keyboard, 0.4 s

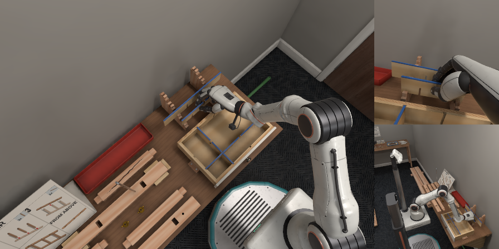R 76 1142 490, -57 82 5, -48 -38 79, 1, tips 21 55 176, 33 77 177, 8 78 177, -14 57 85, -30 58 77. Base. Camera 1257, 1 94 33, 100 -1 0

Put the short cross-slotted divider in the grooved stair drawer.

> d4 r22 s5 k6 q2 l5 x1 ring 0 1 -3 little -1 1 -3
